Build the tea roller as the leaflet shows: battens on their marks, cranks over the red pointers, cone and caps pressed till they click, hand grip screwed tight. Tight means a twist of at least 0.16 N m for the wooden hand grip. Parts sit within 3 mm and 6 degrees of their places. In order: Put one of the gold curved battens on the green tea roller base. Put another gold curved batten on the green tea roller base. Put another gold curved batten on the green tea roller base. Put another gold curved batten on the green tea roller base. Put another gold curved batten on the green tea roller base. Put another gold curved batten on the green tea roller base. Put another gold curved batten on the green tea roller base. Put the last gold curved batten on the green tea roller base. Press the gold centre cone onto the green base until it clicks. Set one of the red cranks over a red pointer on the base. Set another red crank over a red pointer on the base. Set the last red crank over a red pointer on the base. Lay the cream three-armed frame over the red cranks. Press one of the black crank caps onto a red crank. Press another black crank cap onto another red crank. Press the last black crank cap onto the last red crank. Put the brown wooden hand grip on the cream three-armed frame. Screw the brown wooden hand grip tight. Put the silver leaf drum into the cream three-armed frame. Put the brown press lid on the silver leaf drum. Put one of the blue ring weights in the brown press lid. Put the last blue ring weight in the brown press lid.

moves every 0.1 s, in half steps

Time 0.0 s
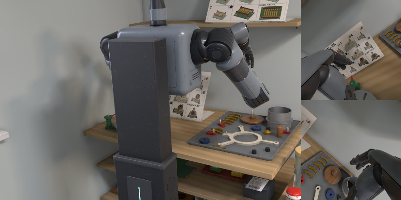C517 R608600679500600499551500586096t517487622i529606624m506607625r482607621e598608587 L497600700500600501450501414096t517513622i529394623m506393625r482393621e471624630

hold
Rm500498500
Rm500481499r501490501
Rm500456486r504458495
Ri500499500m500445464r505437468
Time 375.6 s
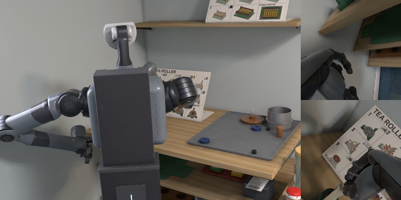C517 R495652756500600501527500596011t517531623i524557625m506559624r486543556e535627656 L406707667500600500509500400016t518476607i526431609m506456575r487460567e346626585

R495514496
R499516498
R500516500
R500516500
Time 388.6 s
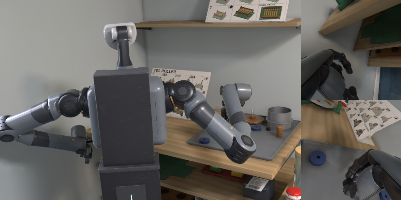C517 R584663653501600499475501597012t517533623i525563624m506560624r487542557e572646548 L406707667500600500509500400016t518476607i526431609m506456575r487460567e346626585

R434480581
R430482579
R429482577
R428484575501500502500
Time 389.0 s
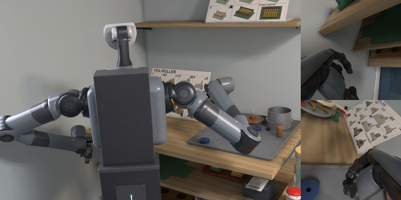C517 R568659671501600499475501597012t517533623i525563624m506560624r487542557e582646563 L406707667500600500509500400016t518476607i526431609m506456575r487460567e346626585

R426484574
R422486571
R421488570
R420488568
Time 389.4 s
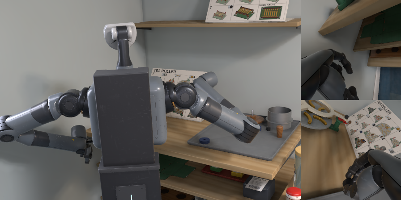C517 R551656687501600499475501597012t517533623i525563624m506560624r487542557e587643583 L406707667500600500509500400016t518476607i526431609m506456575r487460567e346626585

R419488566e494498598
R416488563e483502599
R412490561
R411490559
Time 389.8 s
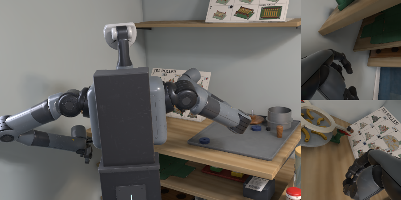C517 R532654701501600500475501597012t517533623i525563624m506560624r487542557e584642605 L406707667500600500509500400016t518476607i526431609m506456575r487460567e346626585

R410490557
R408490556
R406492553
R404492549
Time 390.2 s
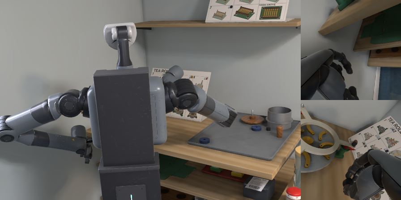C517 R512651713501600500475501597012t517533623i525563624m506560624r487542557e574642625 L406707667500600500509500400016t518476607i526431609m506456575r487460567e346626585

R401492548
R399494545
R399494540
R398496539
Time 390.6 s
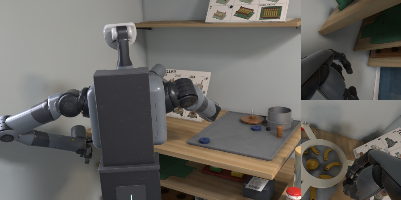C517 R490650723501600500475501597012t517533623i525563624m506560624r487542557e559640641 L406707667500600500509500400016t518476607i526431609m506456575r487460567e346626585

R397496537
R395496531
R394496530
R392498526i499489496m500492497r500501499
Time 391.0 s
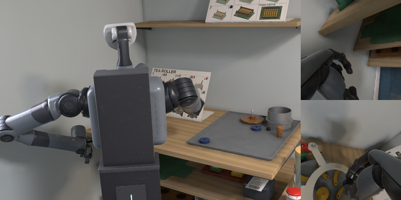C517 R468649730501600500475501597012t517533623i525563624m506560624r487542557e542635651 L406707667500600500509500400016t518476607i526431609m506456575r487460567e346626585

R391500524
R391504520
R394504516e415464519
R403508512501500502500e429456516
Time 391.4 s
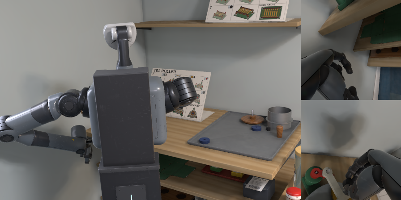C517 R445649734501600500475500597012t517533623i525562624m506560624r486543556e523628657 L406707667500600500509500400016t518476607i526431609m506456575r487460567e346626585

R416512507e439462509
R439516504e451480500
R461518502e465492498
R479512499
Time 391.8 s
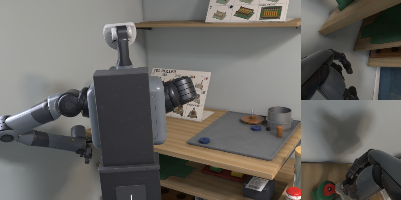C517 R433653735501600500475500597012t517533623i525562624m506560624r486543556e512622658 L406707667500600500509500400016t518476607i526431609m506456575r487460567e346626585

hold
hold
hold
R505504497
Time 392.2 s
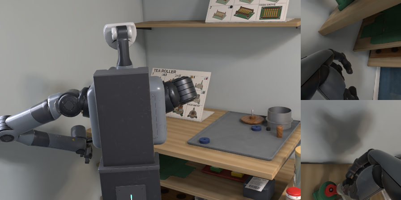C517 R433653735500600500475500597012t517533623i525562624m506560624r486543556e511622657 L406707667500600500509500400016t518476607i526431609m506456575r487460567e346626585

R507506496
R505508497
R502510499
R500514500
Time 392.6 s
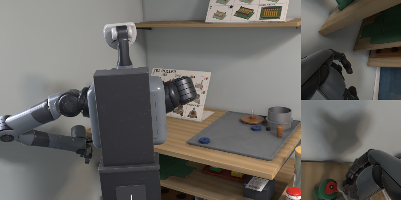C517 R434655735500600500475500597012t517533623i525562624m506560624r486543556e513624657 L406707667500600500509500400016t518476607i526431609m506456575r487460567e346626585

R500514500
R502512499
R502510499
R500510500
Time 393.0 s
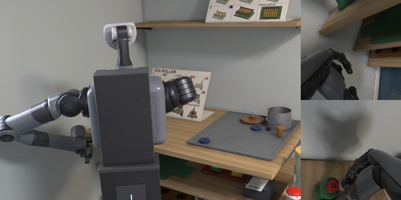C517 R434657735500600500475500597012t517533623i525562624m506560624r486543556e513625657 L406707667500600500509500400016t518476607i526431609m506456575r487460567e346626585

R499510498
R499512498
R500514500
R499514498
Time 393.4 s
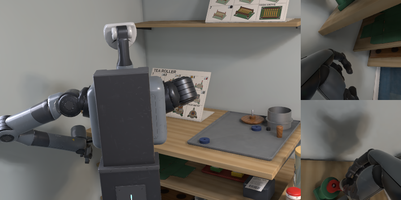C517 R434658735500600501475499597012t516533623i525562624m506560624r486543556e513626656 L406706667500600500509500400016t518476607i526431609m506456575r487460567e346626585

hold
R499512498
hold
R499510498m500494498
R499504498
R499498498
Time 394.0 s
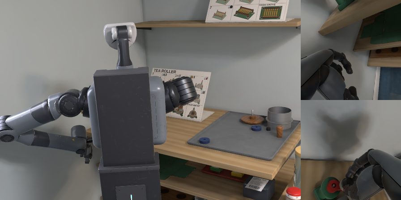C517 R434658735500600501475499597012t516533623i525562624m506560624r486543556e513626656 L406707667500600500509500400016t518476607i526431609m506456575r487460567e346626585

R499492498
R499490498
R500490500
hold
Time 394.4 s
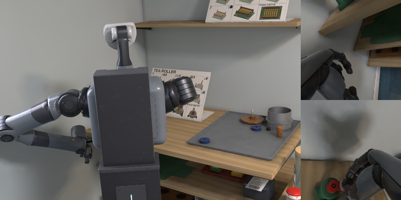C517 R434657735500600500475500597012t516533623i525562624m506560624r486543556e512625657 L406707667500600500509500400016t518476607i526431609m506456575r487460567e346626585

hold
hold
R500504500
R501508497t503514496i499492498m500495498
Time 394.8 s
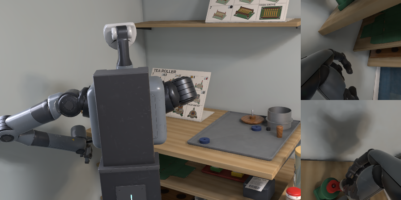C517 R434658735500600500475500597012t516533623i525562624m506560624r486543556e512625657 L406707667500600500509500400016t518476607i526431609m506456575r487460567e346626585

R501506497t501505499i500497500m500498500
Rt500499500i500501500m500501500
Rm500501500
Rt500498500i500502500m500502500
R500502500t500498500i500502500m500502500
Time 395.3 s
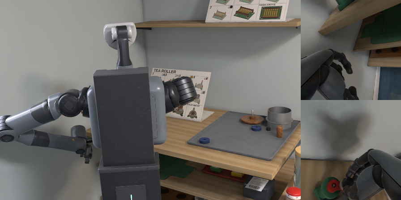C517 R434658735500600500475500597017t516530623i525565625m506562625r486543556e513626656 L406707667500600500509500400016t518476607i526431609m506456575r487460567e346626585

Rt500494500i501506500m500507500r500499502
Rt500491500i501509500m500511500r500499505
Ri501506500m500509500r500497506
Rr500498507
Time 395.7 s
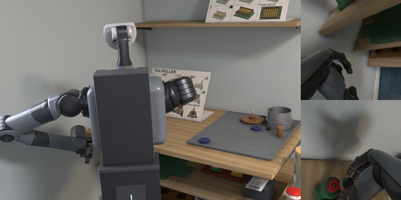C517 R434658735500600500475500597034t516522623i526572625m506572624r487540561e512626656 L406707667500600500509500400016t518476607i526431609m506456575r487460567e346626585

Rm500501500r500499505
Rr500500504
R500498500
R500486500
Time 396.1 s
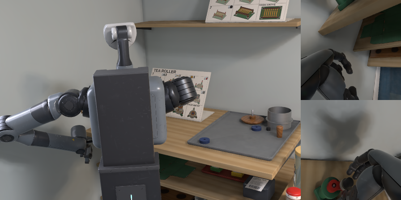C517 R434658735500600500475500597035t516521623i526572624m506573624r487540566e512626656 L406707667500600500509500400016t518476607i526431609m506456575r487460567e346626585

R505472497
R529468492500506500500
R555472485500512500500
R579482480498522501500
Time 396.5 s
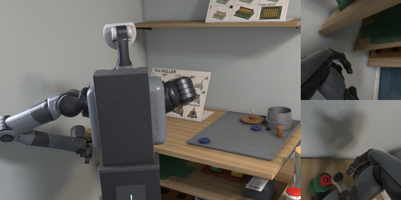C517 R442651732500600501481499598035t516521623i526572624m506573624r487540566e518626657 L406707667500600500509500400016t518476607i526431609m506456575r487460567e346626585

R595490476498530501500e571524493
R603496472499534498500
R603498472499538498500
R603500472497540499500
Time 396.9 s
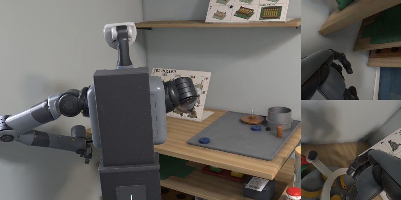C517 R464650727499600501508499600035t516521623i526572624m506573624r487540566e533632654 L406707667500600500509500400016t518476607i526431609m506456575r487460567e346626585

R603502472497540499500
R603504472499542498500
R603506472499542498500e551518476
R603506472499542498500
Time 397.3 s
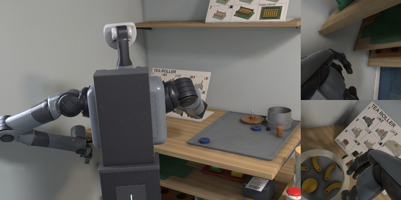C517 R487651721499600501538499593035t516521623i526572624m506573624r487540566e545638648 L406707667500600500509500400016t518476607i526431609m506456575r487460567e346626585

R603504472497544499500
R603506472497544499500
R603508472498542496500e559492474
R603510472498544496500e590446483
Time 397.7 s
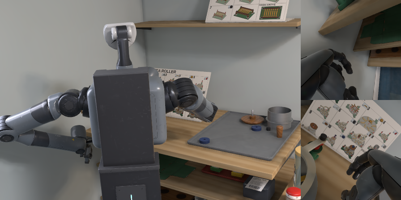C517 R509652715500600501565500576035t516521623i526572624m506573624r487540566e556640642 L406707667500600500509500400016t518476607i526431609m506456575r487460567e346626585

R603510472497544499500e599422483
R604510471497544499500e588424475
R604508471497544499500e573436467
R603508472497544499500e561446462
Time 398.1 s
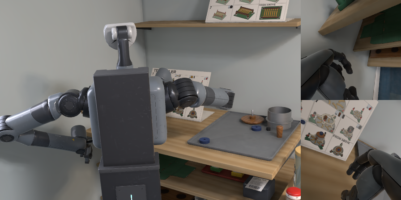C517 R532654709500600500587500550035t516521623i526572624m506573624r487540566e575625636 L406707667500600500509500400016t518476607i526431609m506456575r487460567e346626585

R601508473497544499500e553454459
R601510473497544499500e544462459
R603512472499544498500e540458459
R601510473499542498500e538444460
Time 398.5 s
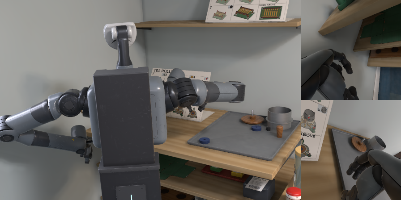C517 R554657702500600500598500519035t516521623i526572624m506573624r487540566e586615628 L406707667500600500509500400016t518476607i526431609m506456575r487460567e346626585

R601510473500542500500e533434463
R601510473500544500500e525446465
R601510473500544500500e519464468
R601512473499542498500
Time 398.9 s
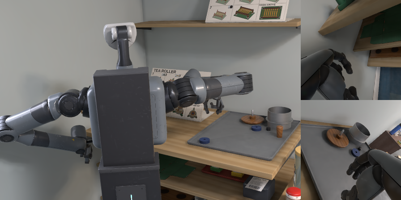C517 R576659697500600500599500486035t516521623i526572624m506573624r487540566e592604619 L406707667500600500509500400016t518476607i526431609m506456575r487460567e346626585

R601512473499542498500
R601512473500544500500
R600514471500542500500
R601514473499542498500
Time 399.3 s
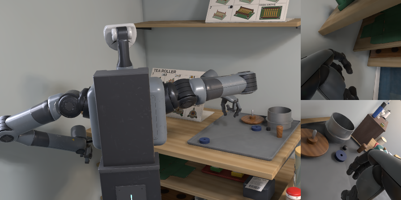C517 R599662690500600500589501455035t516521623i526572624m506573624r487540566e594602613 L406707667500600500509500400016t518476607i526431609m506456575r487460567e346627585

R599516474499542498500
R599518474499542498500
R599518474499542498500
R599520474500540500500
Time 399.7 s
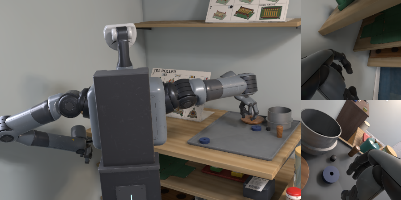C517 R621666685499600500570500429035t516521623i526572624m506573624r487540566e594603613 L406707667500600500509500400016t518476607i526431609m506456575r487460567e346627585

R597522475502538499500e494512514
R586522479501532497500
R571522481499526498500
R549524486499518498500
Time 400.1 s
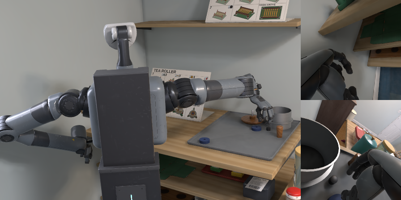C517 R638672680499600499552500414035t516521623i526572624m506573624r487540566e592607617 L406707667500600500509500400016t518476607i526431609m506456575r487460567e346626585

R530522493501508497500
R514512497501502497500
hold
R500500500
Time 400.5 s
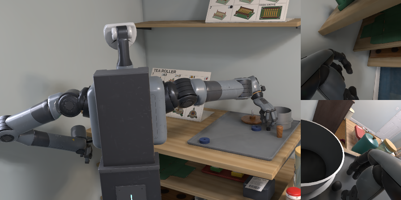C517 R641674679500600500550500413035t516521623i526572624m506573624r487540566e591610619 L406707667500600500509500400016t518476607i526431609m506456575r487460567e346626585

hold
R501502502
R505504511
R509510518
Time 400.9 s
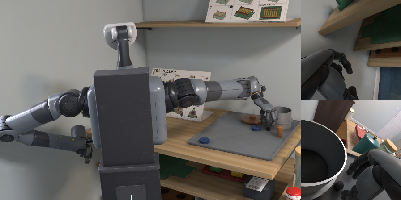C517 R642675680500600500550500413035t516521623i526572624m506573624r487540566e590611621 L406706667500600500509500400016t518476607i526431609m506456575r487460567e346626585

R507518519
R506522517
R505524509
R501522502
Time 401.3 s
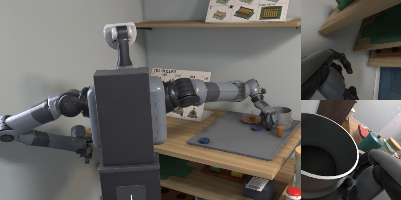C517 R643680683500600500550500413035t516521623i526572624m506573624r487540566e586614627 L406707667500600500509500400016t518476607i526431609m506456575r487460567e346626585

R499518498500502500500
R500514500
R501508502
Rt501500500
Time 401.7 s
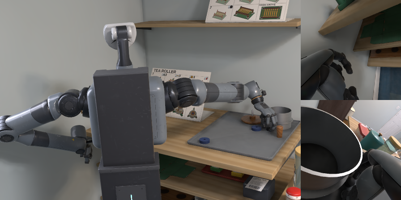C517 R643682683500600500549500413035t516521623i526572624m506573624r487540566e585616628 L406707667500600500509500400016t518476607i526431609m506456575r487460567e346626585

hold
hold
R500498500
R499496498t501502500i500498500m500497500
R501496497t500504500i500496500m500495500
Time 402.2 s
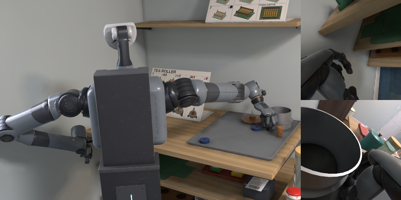C517 R643681683500600500549500413033t517522623i526571624m506571624r487540566e586616628 L406707667500600500509500400016t518476607i526431609m506456575r487460567e346626585

R501496497i500496500m500495500
R500496500t500504500i500496500m500495500
Rt500503500i500496500m500495500
Rt500503500i500496500m500495500
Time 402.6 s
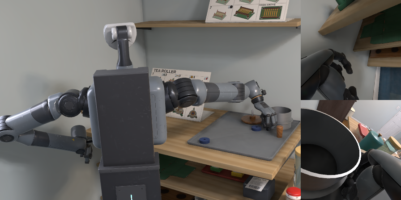C517 R643681683500600500549500413023t517526623i525566624m506565625r487540566e586616627 L406707667500600500509500400016t518476607i526431609m506456575r487460567e346626585

Rt500503500i500496500m500495500
Rt500503500i500496500m500495500
Rt500504500i500496500m500495500
Rt500504500i500495500m500495500
